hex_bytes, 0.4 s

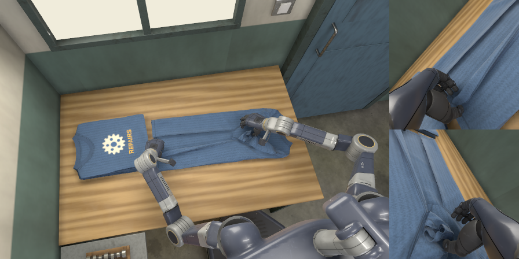R 284 1268 533, -3 100 2, -77 -4 64, 50, tips 15 14 124, 21 79 125, 4 80 125, -12 80 122, -27 82 109. L -145 1288 422, 1 100 0, -14 0 -99, 31, tips 15 -24 125, 21 -70 125, 4 -70 125, -13 -69 122, -28 -72 109. Base. Camera 1314, 1 92 39, 100 -2 0

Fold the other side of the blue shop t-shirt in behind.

7E680D7EE8008008007A08008008008008008008008008008008008008008008007B76DB806800800800ADF800800800800800800800800800800800800800800800800800800
